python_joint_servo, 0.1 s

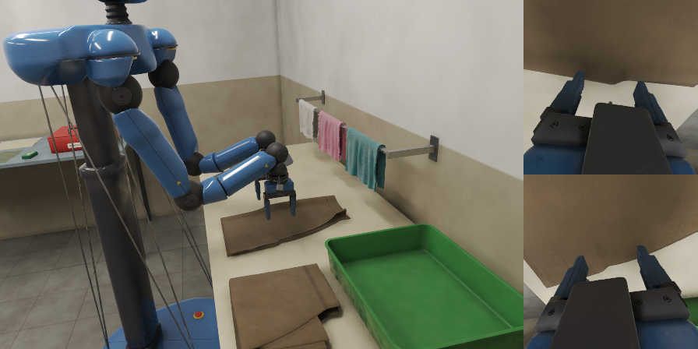R joints -24 17 94 0 -111 -79, 489 -32 81, 0 0 -100, 97 23 0, 80. L joints -12 6 109 0 -115 -65, 449 137 81, 0 0 -100, -97 -23 0, 80. Torso joints 677. Base. Camera 507 -1246 702, -6 93 -36, 100 3 -7
right.servo_j([-0.423, 0.292, 1.649, -0.003, -1.944, -1.379])
right.gripper.move(0.080)
left.servo_j([-0.210, 0.099, 1.908, -0.001, -2.003, -1.128])
left.gripper.move(0.080)
torso.move(0.677)
base.move(0.000, 0.000, 0.000)

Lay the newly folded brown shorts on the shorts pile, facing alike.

right.servo_j([-0.410, 0.278, 1.608, -0.002, -1.891, -1.391])
left.servo_j([-0.215, 0.090, 1.856, 0.000, -1.944, -1.123])
